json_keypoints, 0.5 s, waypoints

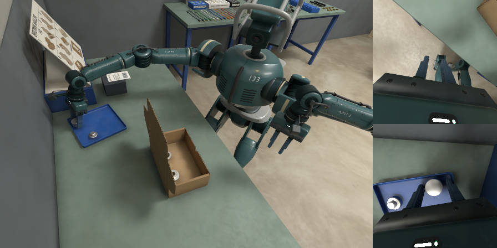R 644 -488 18, 27 -4 -96, -14 -99 0, 55. L 291 269 159, 21 0 -98, -1 -100 0, 30. Base. Camera 885 274 717, -58 -40 -71, -63 77 9
{"right": {"points": [611.6, -483.8, 133.7, 649.1, -451.2, 18.2, 638.5, -525.6, 18.2]}, "left": {"points": [266.1, 269.5, 276.8, 290.7, 244.6, 159.3, 291.3, 294.3, 159.4]}, "base": [0.0, 0.0, 0.000]}

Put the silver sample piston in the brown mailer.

{"right": {"points": [611.7, -484.9, 132.8, 647.3, -464.0, 17.4, 640.3, -513.0, 17.0]}, "left": {"points": [266.3, 269.4, 276.8, 290.9, 244.5, 159.3, 291.5, 294.2, 159.4]}}
